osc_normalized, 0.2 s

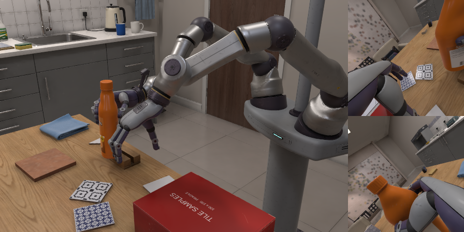R 771 5 196, 47 85 -22, 87 -49 -1, 57, tips 15 8 137, 25 80 138, 5 82 139, -15 86 134. L 724 202 153, 0 0 -100, -100 -7 0, 101, tips 16 8 137, 28 -110 138, 6 -110 138, -17 -111 134. Camera 906 998 589, -32 -87 -38, -94 35 -1

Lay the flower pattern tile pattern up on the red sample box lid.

[0.123, -0.124, 0.000, -0.011, -0.007, 0.167, 0.20, 0.006, -0.001, 0.000, 0.000, 0.000, 0.000, 0.000, 0.000, 0.000, 0.000, 0.004, 0.006, 0.019, 0.036, -0.228, -0.003, -0.010, 0.082, -0.92, 0.000, 0.000, 0.000, 0.000, 0.000, 0.000, 0.000, 0.000, 0.000, 0.000, 0.000, 0.000]
